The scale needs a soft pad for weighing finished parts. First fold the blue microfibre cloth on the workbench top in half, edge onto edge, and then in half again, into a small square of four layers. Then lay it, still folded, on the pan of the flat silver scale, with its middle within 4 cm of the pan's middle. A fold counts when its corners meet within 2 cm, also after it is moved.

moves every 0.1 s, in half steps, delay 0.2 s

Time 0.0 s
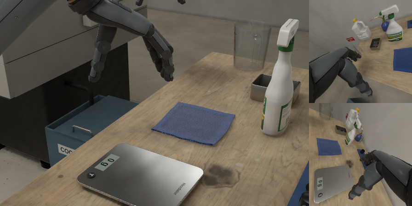C527 R487564419500600500597500524096t517487622i529606624m506607625r482607621e405566373 L503561539500600500403500477096t517513622i529394623m506393625r482393621e426554596

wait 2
Rr501490501
Rr504458495
Rr505437468
Rr504449449
Rr501477454
hold
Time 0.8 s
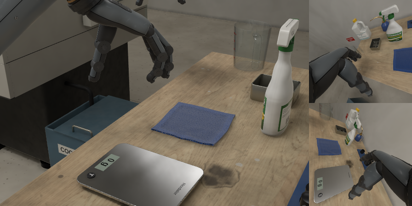C527 R487564419500600500597500524096t517487622i529606624m506607625r487551603e405566373 L503561539500600500403500477096t517513622i529394623m506393625r482393621e426554596

hold
R501502504500502500500r500500497 L501502497500502500500r500501500
R508512518500508500500t500506502i499494501m500494500 L507514487500516500500t500495502i499506501m500506500r501506500
R516524539500514500500t500511502i499489501m500488500 L516528476500530500500t500489502i499511501m500512500r501512500
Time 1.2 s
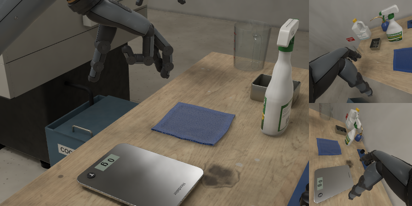C527 R487564419500600500597500524096t517487622i529606624m506607625r487540568e405566373 L503561539500600500403500477096t517513622i529394623m506393625r482393621e426554596

R526538561499518498500t500512502i499488501m500488500 L526544462499534498500i499511501m500512500r501512500
R533548578499518498500t500511500i499488500m500488500 L533554452499536498500t500489500i499512500m500512500r501512500
R537552583499518498500t500509500i499489500m500488500 L536560449500536500500t500490500i499512500m500512500r501512500
R533552580501516497500t500509500i499489500m500488500 L535558451499534498500t500490500i499511500m500512500r501512500
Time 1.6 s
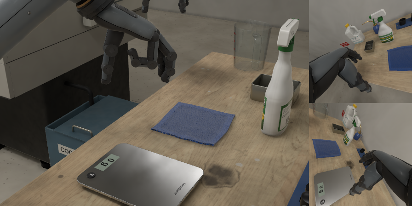C527 R491570429500600500599500513079t517499624i528594625m506595625r487540566e408558373 L507569533500600500400500498080t517502624i528406625m506405625r483406621e427559593

R525538559501512497500t500511500i499489500m500488500 L524544463497526499500t500489500i499511500m500512500r501512500
R516524531501512497500t500510500i499490500m500489500e518448517 L514528477497518499500t500490500i499510500m500511500r501510500
R511518522501510497500t500509500i500495500m500495500e535526506 L509520482499514498500t500491500i500505500m500505500r500505500
R513520527504506499500t500498500i500499500m500499500 L512520479499512498500t500502500i500501500m500501500r500503500
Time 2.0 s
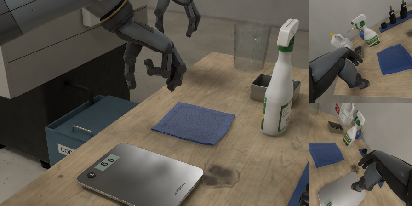C527 R497580444500600499600500502053t517511624i526579625m506580625r487540566e413539377 L514579524500600500402500521053t517489624i526421625m506420625r485421621e429563589

R515522529502504499500t500507499i500494499m500495499r500500499 L515522481500512500500t500492499i499507499m500503499r500502500
R518528536500508500500t500502500i500498500m500498500r500500501 L517530480500516500500t500498500i500502500m500502500
R524542555500514500500t500505500r500500501 L521544468499524498500t500495500
R531556570499516498500 L527560458499532498500
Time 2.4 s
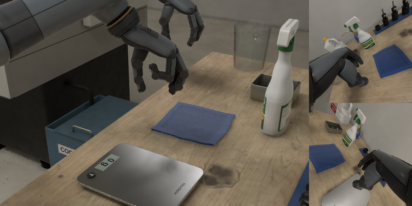C527 R500584449501600500600499498044t517515624i526575625m506576625r487540566e421548378 L516584520501600500404501529044t517485624i526425625m506424624r485425621e430565587

R534566575499518498500 L532568456500536500500
R531572572499518498500 L529572459500536500500
R523574566499518498500 L522574464497536499500
R516572556499516498500 L512572473497530499500e504518474
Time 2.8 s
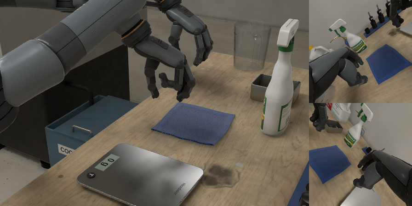C527 R506595463501600500599499486038t517519624i526574625m506574625r487540567e438562388 L522596512501600500413501550038t517480624i526426625m506426625r485426621e433569580

R506564538 L504560486499516498500
R500548521 L498542494
R498524507 L497520499
hold
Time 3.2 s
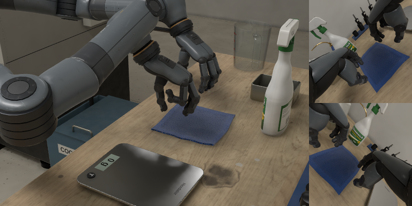C527 R510611475502600499597498476038t517520624i526574625m506574625r487540567e447572399 L525611506501600499426501567038t517480624i526426625m506426625r485426621e434573574

hold
hold
hold
R513528494e496516501 L516530497
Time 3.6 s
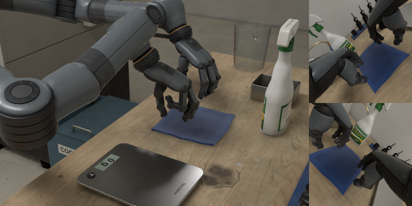C527 R509614476502600499597498476038t517520624i526574625m506574625r487540567e447573400 L525613506501600499426502567038t517480624i526426625m506426625r485426621e434574574

R524554488 L532556494
R524552488 L529552491
R517530493 L516530491
R508516498 L505516494
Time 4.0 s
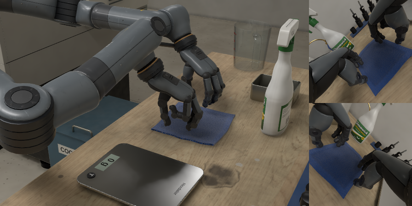C527 R512621475502600499597498476038t517520624i526574625m506574625r487540567e446576400 L529621505501600499425501567038t517480624i526426625m506426625r485426621e435576570

R503510501 L501510497
R502506499 L501508497
R502504499
hold
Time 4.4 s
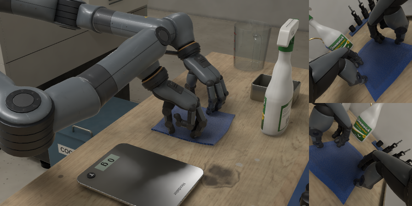C527 R514624474502600499597498476038t517520624i526574625m506574625r487540567e446577401 L531625504501600499425502567038t517480624i526426625m506426625r485426621e436577566

Rt500500499
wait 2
Rt500502500i500497500m500497500 Lt500497500i500503500m500503500r500503500
Rt500504501i499494500m500495500 Lt500495500i499506500m500505500r500505500
Rm500495500 Lm500505500r500505500
R500504500t500505500i499494500m500495500 Lt500494500i499506500m500505500r500505500
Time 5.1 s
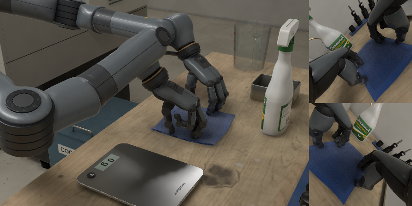C527 R514624474502600500597498476037t517520623i526573625m506573625r487540567e446577401 L531625504501600499425502567036t517480624i526428625m506427625r485427621e436577566

Rt500506500i499494500m500495500 Lt500494500i499506500m500505500r500505500
Rt500506500i499494500m500495500 L501504502t500494500i499506500m500505500r500505500
Rt500506500i499493500m500495500 Lt500495500i499507500m500505500r500505500
Rt500506500i499493500m500495500 Lt500494500i499507500m500505500r500505500
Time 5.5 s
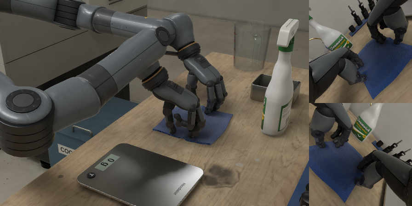C527 R514624474502600500597498476025t516524624i525565625m506566625r487540567e446577401 L531625503501600499426502567023t517474624i525435625m506434625r486434621e436577566

Rt500506499i499493499m500495500 Lt500494500i499507500m500505500r500505500
Rt501507500i499492499m500495500 Lt500493499i499508499m500505500r500505500
Rt501506500i499493500m500495500 Lt500493499i499508499m500505500r500505500
Rt500505500i499494500m500495500 Lt500494500i499508499m500506500r500506500
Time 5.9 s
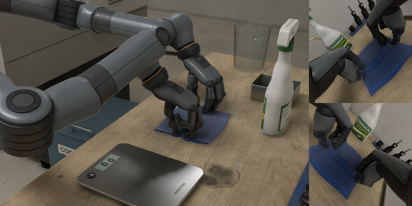C527 R514624474502600500597498476015t516529624i525559625m506561625r487540567e446577401 L531625503502600499426502567012t517469624i525441626m506439625r486439621e436577566

Rt500507500i499492499m500494500 Lt500494500i499507499m500506500r501506500
Rt500507499m500494499 Lm500507499r501506500
Rm500494499 Lt501498499i500504499m500508499r501506500
Rt500503499i500497499m500494499 Lt501488496i499508497m500505497
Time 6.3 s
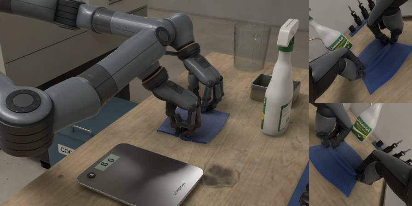C527 R514624474502600500597498476004t516534624i524553626m506556625r487540567e446577401 L531625503502600499426502567004t516465625i524447626m506443626r487446621e436577566

Rm500494499 Lt503473490i499516493m500508495
Rt502519494i499490496m500493496r500500498 Lt506460481i498523489m500512493
Rt504533486i499483492m500487491r500500497 Lt507458478i498526487m500513493
Rt506543478i498477489m500483488r500500497
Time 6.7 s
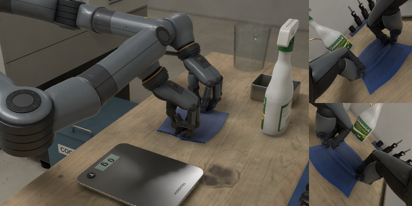C527 R515624474502600500597498476002t516533625i524551625m506551626r487540567e446577401 L531625503502600499426502567001t516463624i524447626m506445625r487452621e436577566

R501502497t506543478r500500497 L503502503
R501490497r500500497 L501490504
R499472498r500500497 L499474503
R489448497501500502500r500500497 L491448499
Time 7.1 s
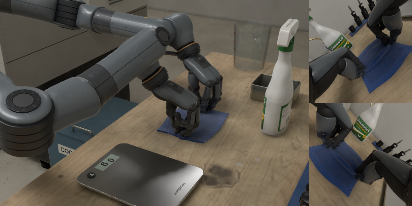C527 R514624474502600500597498476000t516535624i524551625m506549624r487540563e446577400 L531624503501600499426502567000t516462624i524447626m506445625r487452621e436576566

R475430493r500500497 L477428495501500502500
R454424487501500504500e489472478 L455422489504500505500
R434430485504500507500r500501498e480474471 L434430485504502507500
R419446488504500507500e475474468 L418448486504500507500e488486548
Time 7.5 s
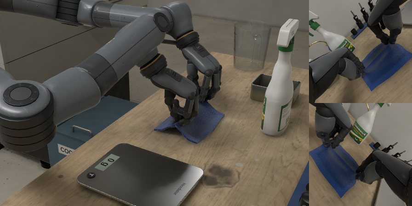C527 R511612473501600500597499476000t517535624i524551625m506549624r487540559e445571397 L527612503500600499425501567000t516462624i524446626m506445625r487452621e436572570

R409464491502500508500r500501499e474480470 L409464491504500507500
R415482497502500508500r500501499e478486476 L411482499502500508500
R430494503502500506500r500501499 L426496504502500508500
R459500502r500501499 L457502503
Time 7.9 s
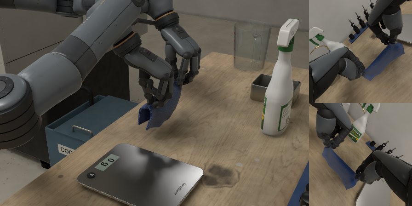C527 R495602471497600503597504476000t516535624i524551625m506549624r487541558e441568392 L512602500497600502426496567000t516462624i524447626m506445625r487452621e433570578

R487502500r500501499
hold
R502500499501500502500
hold
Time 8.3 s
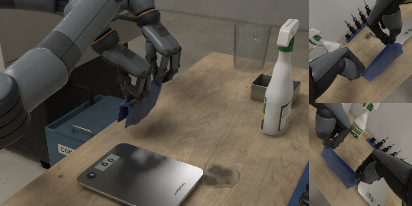C527 R485601471495600503597506476000t516535624i524551625m506549624r486542557e439566390 L502602500494600503426494566000t516462624i524447626m506445625r487452621e431572583

hold
hold
hold
hold
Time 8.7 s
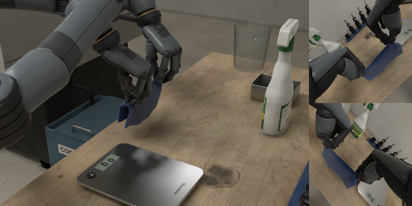C527 R485601471494600504597507476000t516535624i524551625m506549624r486543556e439566390 L502602500494600503426493567000t516462624i524447626m506445625r487452621e431572583

R511508494 L511506494
R523514486 L526514488
R535520478 L536520482
R543524476 L543524476
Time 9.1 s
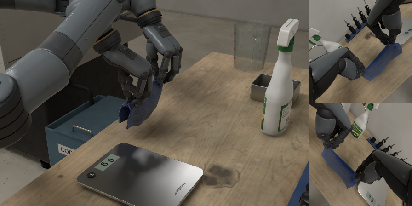C527 R486602471494600504597507476000t516535624i524551625m506549624r486543556e439566390 L503602500493600503426493566000t516462624i524447626m506445625r487452621e431572582

R547528475 L547528475
R546528473 L547528475
R548530472 L547530475
R548530472 L547530475
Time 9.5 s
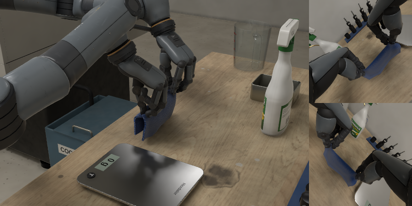C527 R495607466494600504597507476000t516535624i524551625m506549624r486543556e437567388 L512608495493600503426493567000t516462624i524447626m506445625r487452621e435572574

R544532474 L545532477
R541532477 L541530479
R538530480 L538530482
R532528482 L533528485
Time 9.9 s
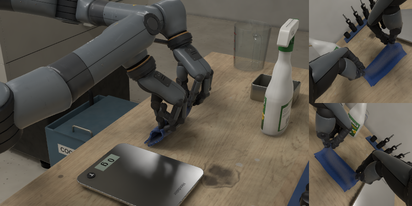C527 R505614460493600504597507476000t516535624i524551625m506549624r486543556e436568388 L522614490493600503426493567000t516462624i524447626m506445625r487452621e438571561

R527526485 L529524487
R523522486 L526520488
R514512491 L515512493
hold
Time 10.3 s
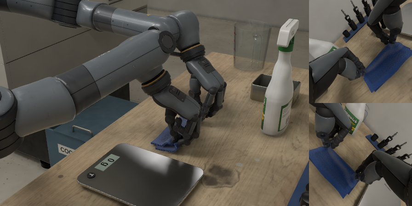C527 R513621456494600504597507476000t516535624i524551625m506549624r486543556e437571389 L530621485493600503426493567000t516462624i524447626m506445625r487452621e439569544

hold
L499498503
hold
hold
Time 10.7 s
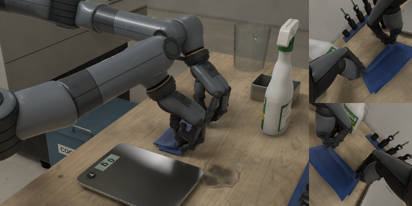C527 R515622456494600504597507476000t516535624i524551625m506549624r486543556e437571389 L531622485493600503426493567000t516462624i524447626m506445625r487452621e439569543

R499500498t505535483i498481491m500489492r500500501
Rt502516494i500497498m500502498r500499505
Rt501496499i501512500m500514501r500498507
Rt500490499i501515500m500516501r500499506
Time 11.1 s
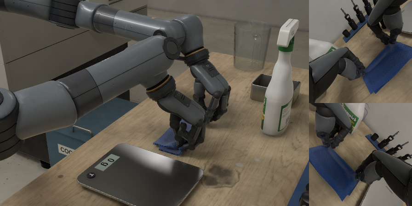C527 R515622455494600504597507476000t517535624i524552625m506549624r486543556e437571389 L531622485493600503426493567000t516462624i524447626m506445625r487452621e439569543

Rt500487500i502517499m500516501r500499505
Rt500492500i501507499m500507500r500499504
Ri500501499m500501500
Rt500499500i500499500m500500501
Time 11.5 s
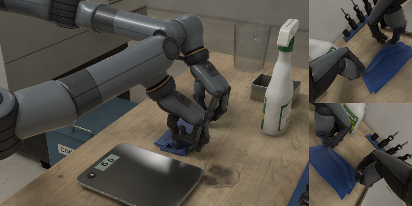C527 R515622455494600504597507476021t517529623i525567625m506566624r487541564e436571389 L531622485493600503426493567000t516462624i524447626m506445625r487452621e439569543

R502484499t500497500i500501500m500502500
R506464498t500498500m500502500
R497462503497500490500t500493500i501506500m500507500
R483478512494500481500t500489500i501511500m500511500e492496494
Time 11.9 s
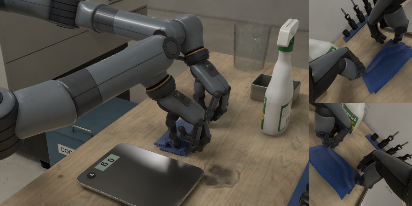C527 R515620455494600504597507476028t517525623i526569624m506569624r487540567e437570389 L531622485493600503426493567000t516462624i524447626m506445625r487452621e439569543

R476492516490500476500m500509500
R474498519491500471500
R474502517491500471500
R474506517492500473500
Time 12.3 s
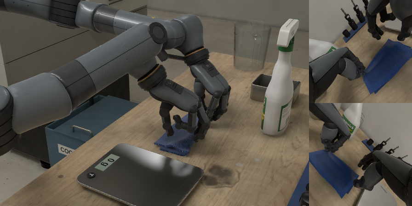C527 R513615457506600500597494476047t517515623i526578625m506579624r487540567e435569388 L531622485493600503426493567000t516462624i524447626m506445625r487452621e439569543

R476506516492500475500
R480508515493500477500
R488506508495500485500
R495502504
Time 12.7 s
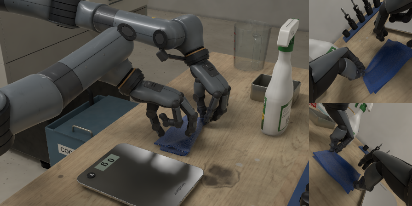C527 R508616460527596494593473477050t517513623i527580624m506580624r487540567e434570387 L531622485493600503426493567000t516462624i524447626m506445625r487452621e439569543

hold
hold
R483510514
R470522524
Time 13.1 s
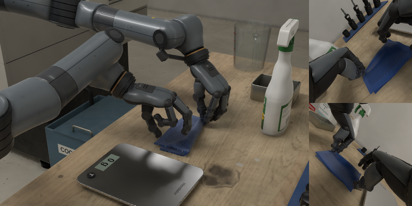C527 R506617461533594492591466477051t517513623i527580624m506580624r487540567e434571387 L531622485493600503426493567000t516462624i524447626m506445625r487452621e439569543

R477524520
R492522507
R498518501
R500514500
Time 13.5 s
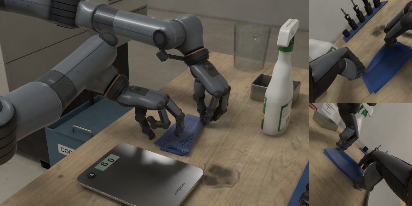C527 R502621465533594492591466477051t517513623i527580624m506580624r487540567e434575388 L531622485493600503426493567000t516462624i524447626m506445625r487452621e439569543

R500506500
Rt500500501
R502506499497500499500
hold
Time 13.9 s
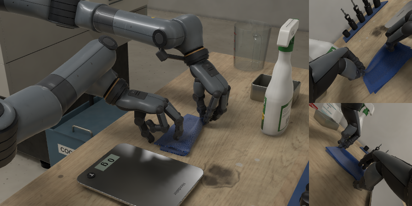C527 R502622465533594493591466477049t517514623i527580624m506580624r487540567e434575389 L531622485494600503426493567000t516462624i524447626m506445625r487452621e439569543

hold
R506502494t501498500
R510498491
R513498489
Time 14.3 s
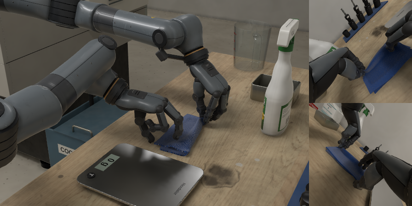C527 R502622465533594492591466478049t516515624i527580624m506580624r487540567e435575389 L531622485494600503426493567000t516462624i524447626m506445625r487452621e439569543

R511498488
R509498489
R509500489
Rt500501500
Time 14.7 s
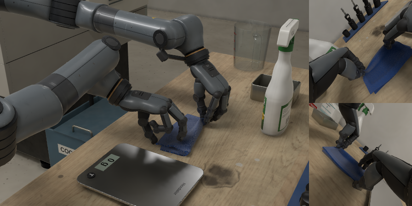C527 R504622463533594492591466478051t517513624i527580624m506580624r487540567e434574388 L531622485493600503426493567000t516462624i524447626m506445625r487452621e439569543

hold
hold
hold
R498500501501500502500t500501500
R496502501501500504500t500508499i500496500m500496499r500500499
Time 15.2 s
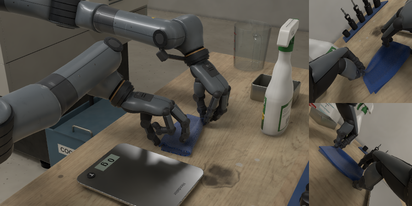C527 R505622462533594492591466478050t517513624i527580624m506580624r487540567e434573387 L531622485493600503426493567000t516462624i524447626m506445625r487452621e439569543

R496502501502500508500t501520497i499490499m500490498r500500497
R496502501503500510500t501524495i499488498m500488497
R498504501504500511500t499497501i500499500m500500501r500500501
R500504500505500515500t499494502i500499501m500499502
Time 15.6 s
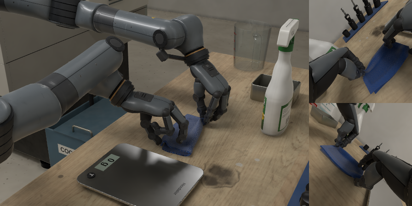C527 R504623462529596493593471477025t518530621i526571624m506571623r487540564e434573387 L531622485493600503426493567000t516462624i524447626m506445625r487452621e439569543

R498502501506500519500t499497502
R498504501505500522500t501514497i499493499m500493498r500501498
R500504500505500523500t500499500i500498500m500498500r500500501
R504502499505500522500t501506498i500496499m500495499r500500499
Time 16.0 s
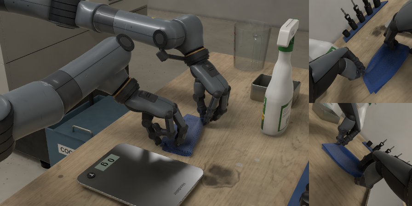C527 R504623462517598496596482477028t517527623i526571624m506571624r487540566e434572387 L531622485493600503426493567000t516462624i524447626m506445625r487452621e439569543

R508500498505500517500t501514496i499492498m500492498r500500498
R508500498505502515500t503526490i499487496m500487495
R508500498503502516500t503527488i499485496m500486495r500500497
R508498498503500516500t503521490i499487496m500489496r500500497
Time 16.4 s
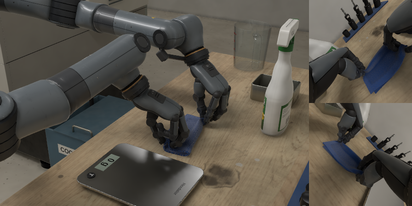C527 R504624462501600500597499476003t518542619i525562622m506561621r487541564e436572389 L531622485493600503426493567000t516462624i524447626m506445625r487452621e439569543

R510498499504500513500t503521490i499487496m500490496
R510498497504500513500t503523488i499486495m500489495r500500497
R508500498504500511500t503523488i499484495m500488495
R508500498503500510500t503524488r500501497
